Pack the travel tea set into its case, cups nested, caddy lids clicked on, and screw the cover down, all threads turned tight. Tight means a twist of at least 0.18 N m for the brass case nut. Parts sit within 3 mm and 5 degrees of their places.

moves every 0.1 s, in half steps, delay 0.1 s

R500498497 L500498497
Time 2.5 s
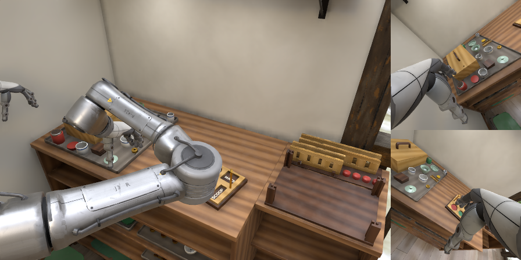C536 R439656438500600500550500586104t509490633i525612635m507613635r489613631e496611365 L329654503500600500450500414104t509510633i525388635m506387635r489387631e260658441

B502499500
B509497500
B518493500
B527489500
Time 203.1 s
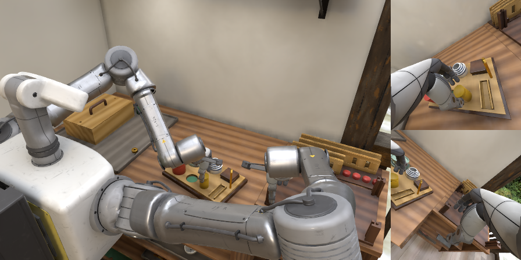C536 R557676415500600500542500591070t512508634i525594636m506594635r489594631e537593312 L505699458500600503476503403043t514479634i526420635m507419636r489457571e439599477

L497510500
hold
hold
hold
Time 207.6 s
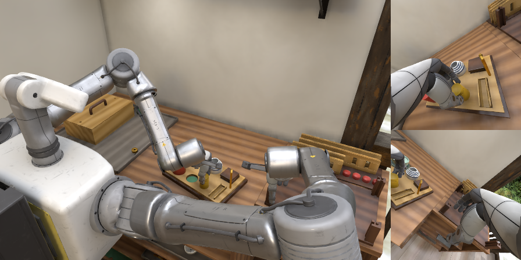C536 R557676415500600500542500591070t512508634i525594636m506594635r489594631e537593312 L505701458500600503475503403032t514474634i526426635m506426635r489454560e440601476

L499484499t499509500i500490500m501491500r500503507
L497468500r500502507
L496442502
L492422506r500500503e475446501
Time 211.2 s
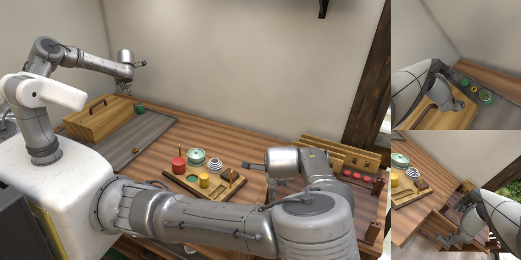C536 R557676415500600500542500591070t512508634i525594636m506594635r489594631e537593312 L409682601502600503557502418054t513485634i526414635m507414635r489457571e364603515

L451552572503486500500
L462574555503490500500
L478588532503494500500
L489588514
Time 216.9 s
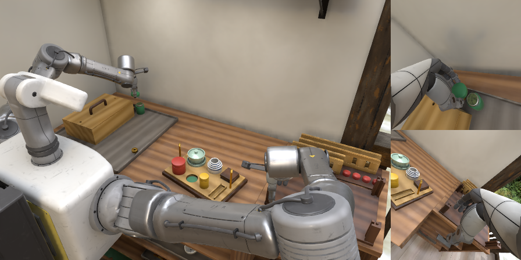C536 R557676415500600500542500591070t512508634i525594636m506594635r489594631e537593312 L420689605504600504524503403037t514479634i526425636m507426635r489453560e365609516

L515552487499512499500t500484497m500507498
L504544496t500484497
L500526497t500484497
Lt500484497
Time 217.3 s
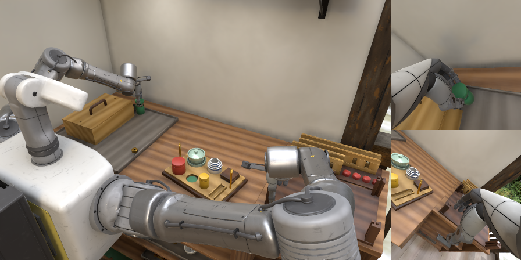C536 R557676415500600500542500591070t512508634i525594636m506594635r489594631e537593312 L424698603504600503516502401038t514479634i526425635m507426635r489453560e365613517

L497500497t500484497
Lt500484497
Lt500484497
Lt500484497
Lt500484497
L497498500t500484497
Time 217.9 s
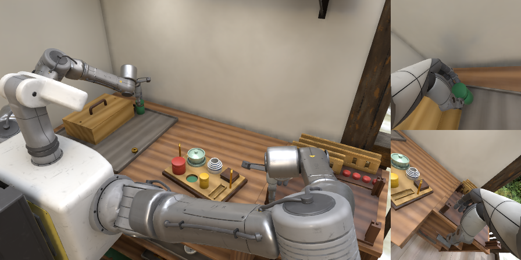C536 R557676415500600500542500591070t512508634i525594636m506594635r489594631e537593312 L424699603505600503516502401038t514479634i526425635m507426635r489453560e366614517

Lt500484497
Lt500484497
Lt500484497
Lt500484497
Lt500484497
L496500499t500484497
L494500500t500484497
L493502502t500484497
L492502503t499485497
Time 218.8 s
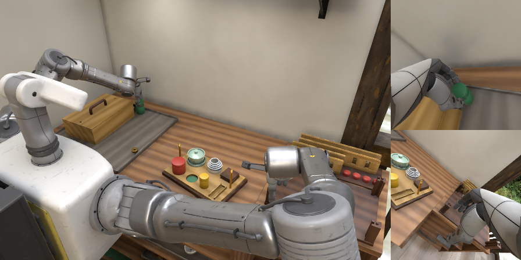C536 R557676415500600500542500591070t512508634i525594636m506594635r489594631e537593312 L423699603504600503516502401038t514479634i526425635m507426635r489453560e365615517

Lt499485497
L497500500t499484497
L499504499t499484497
L499506499t499484497
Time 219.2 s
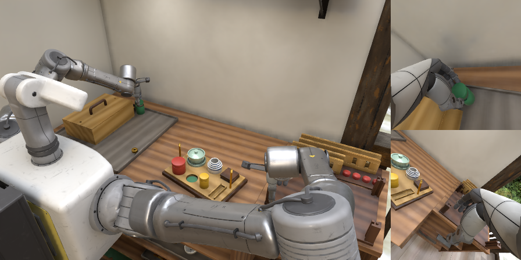C536 R557676415500600500542500591070t512508634i525594636m506594635r489594631e537593312 L423700604505600503516502401038t514479634i526425635m507426635r489453560e365615517

L499506499t499485497
L499506499t499485497
Lt499485497
Lt499485497
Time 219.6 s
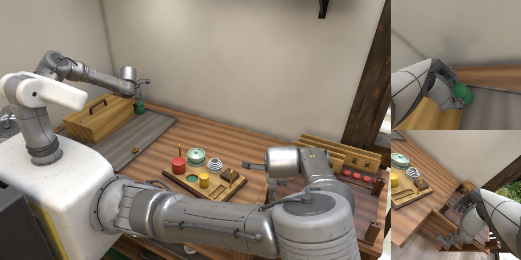C536 R557676415500600500542500591070t512508634i525594636m506594635r489594631e537593312 L423702604504600503516502401038t514479634i526425635m507426635r489453560e366616518

Lt499484497
L497498497t499484497
Lt499488498i499506498m500505498
L497498500500502500500t500496500i500502500m500502500
L497498500t500501500i500499500m500499500
hold
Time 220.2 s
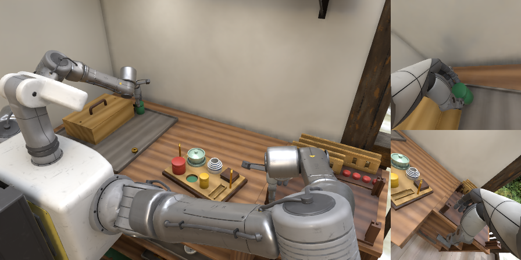C536 R557676415500600500542500591070t512508634i525594636m506594635r489594631e537593312 L423702604504600503516502401038t514480634i526425635m507426635r489453560e365616518

Li500499500m500499500
Lt500501500i500499500m500499500
L497496497t500503500i500497500m500497500
L497488497t499506500i500492500m500492500r500501503
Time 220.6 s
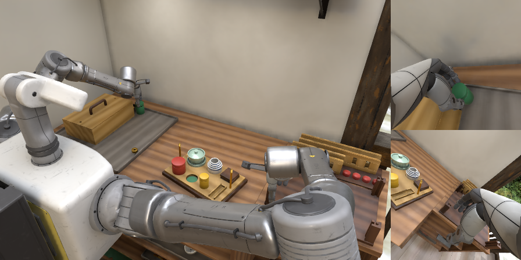C536 R557676415500600500542500591070t512508634i525594636m506594635r489594631e537593312 L423702604504600503515502401042t513482634i526423636m507425636r489453560e365616518

L500478494t499504500i500492500m500491500r500501505e506486497
L505480474500500503500t500501500r500501506e504478496
L509488456499500507500t500498500i499498500r500501506e504478496
L509498456499500507500r500501505
